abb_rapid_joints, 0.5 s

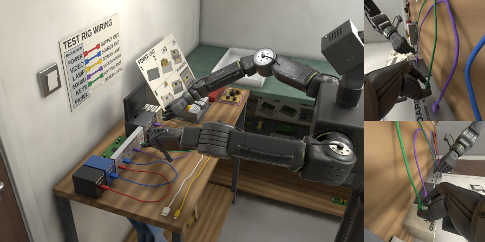R joints 100 31 -134 64 16 21 30, 721 -179 45, 74 2 -67, 1 100 3, 3, tips 12 28 105, 14 49 106, 6 38 55, -8 35 49, -18 35 44. L joints 100 15 -134 65 46 7 8, 719 33 44, 77 -3 -64, 1 100 -3, 3, tips 11 -28 105, 14 -49 106, 5 -38 55, -9 -35 49, -18 -34 45. Torso joints 632. Base. Camera 183 1037 851, 30 -79 -53, -93 -36 1
T_ROB_R: MoveAbsJ [100.3,31.3,-133.6,63.9,15.7,20.8,29.9], vmax, fine, tool0;
T_ROB_R: g_MoveTo 3.2;
T_ROB_R: Set_thumb [12.0,27.8,104.6];
T_ROB_R: Set_index [13.8,49.5,105.6];
T_ROB_R: Set_middle [5.7,37.6,54.7];
T_ROB_R: Set_ring [-8.1,35.0,49.3];
T_ROB_R: Set_little [-17.7,34.8,44.1];
T_ROB_L: MoveAbsJ [100.3,15.2,-134.4,65.4,46.4,7.2,7.8], vmax, fine, tool0;
T_ROB_L: g_MoveTo 2.8;
T_ROB_L: Set_thumb [11.2,-27.9,104.8];
T_ROB_L: Set_index [13.6,-49.3,105.9];
T_ROB_L: Set_middle [5.3,-37.5,55.4];
T_ROB_L: Set_ring [-8.8,-35.1,49.2];
T_ROB_L: Set_little [-18.3,-33.8,44.5];
Set_torso [632.3];
Set_base [0.0,0.0,0.0];

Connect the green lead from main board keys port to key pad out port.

T_ROB_R: MoveAbsJ [98.1,30.3,-131.8,60.2,12.6,22.2,32.4], vmax, fine, tool0;
T_ROB_R: g_MoveTo 0.0;
T_ROB_R: Set_thumb [12.0,33.8,102.6];
T_ROB_R: Set_index [14.5,43.8,104.0];
T_ROB_R: Set_middle [5.7,37.1,55.3];
T_ROB_R: Set_ring [-8.2,34.9,49.4];
T_ROB_R: Set_little [-17.7,33.8,45.1];
T_ROB_L: MoveAbsJ [99.4,13.2,-136.1,61.7,46.5,9.4,9.2], vmax, fine, tool0;
T_ROB_L: g_MoveTo 0.0;
T_ROB_L: Set_thumb [12.1,-34.8,102.9];
T_ROB_L: Set_index [14.4,-42.5,103.7];
T_ROB_L: Set_middle [5.3,-37.6,54.7];
T_ROB_L: Set_ring [-8.9,-35.1,49.3];
T_ROB_L: Set_little [-18.0,-33.8,44.5];
Set_base [0.0,-0.1,0.0];
